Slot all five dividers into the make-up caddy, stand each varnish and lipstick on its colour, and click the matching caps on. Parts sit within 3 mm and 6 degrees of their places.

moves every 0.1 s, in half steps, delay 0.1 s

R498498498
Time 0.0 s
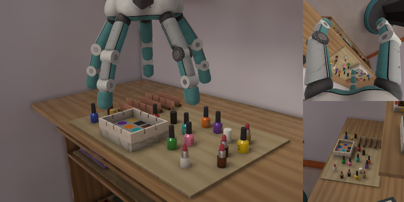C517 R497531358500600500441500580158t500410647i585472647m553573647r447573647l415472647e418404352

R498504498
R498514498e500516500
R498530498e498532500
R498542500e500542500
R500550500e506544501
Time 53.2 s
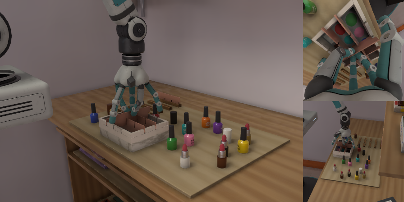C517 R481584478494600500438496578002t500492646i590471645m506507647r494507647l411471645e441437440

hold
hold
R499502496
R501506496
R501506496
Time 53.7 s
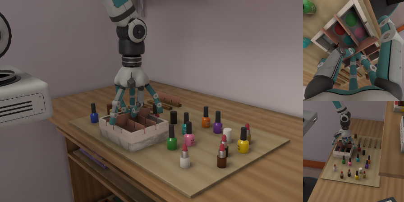C517 R481585478494600500438496578002t500492646i590471645m506507647r494507647l411471645e441437441

R500502498
R498500498r506494496
R496500501
R496500501
R496500501
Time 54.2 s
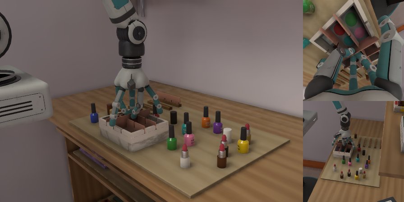C517 R480585478494600500438496578002t500492646i590471645m506507647r494507647l411471645e442438441

R498502498
R500504498
R501504496
R503502494
hold
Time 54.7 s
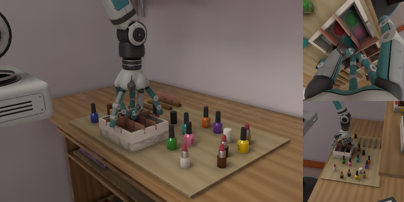C517 R481587478494600500438496578002t500492646i590471645m506507647r494507647l411471645e443438442

R501500494
R499500496
R498502498
hold
hold
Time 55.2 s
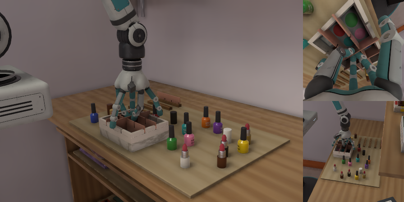C517 R481587478494600500438496578002t500492646i590471645m506507647r494507647l411471645e443438442

R500498498
hold
Rt500503498m496496497r504496497
R500502498t500501499m499499499r501498499
R500504498t500499500m500501500r500501500
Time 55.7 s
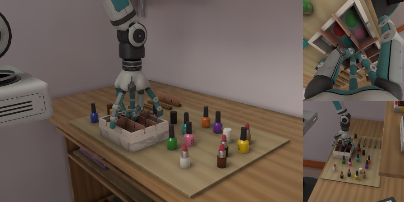C517 R481587478494600500438496578002t500492646i590471645m506507647r494507647l411471645e443439442

Rm500501500r500501500
R500498498t500499500m500501500r500501500
R500496498m500501500r499501500
R500490498t500497500m501502500r498502500
R500472498t500494500i508498496m503505499r496505499l492498496
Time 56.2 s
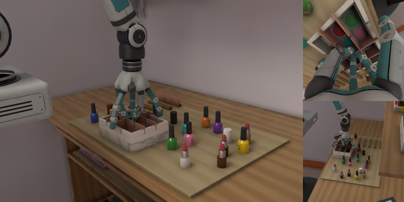C517 R481588478494600500438496578006t500490646i590471645m508509648r493508648l411471645e443439443

R503458504500504500500t500494500i513496493r497505499l487496492
R512466529500518500500i513496492l487496492
R522484554500532500500i513496491m501502500l487496492
R528496567500538500500i511496491r500501500l491497494
R528498569502538498500l492497493
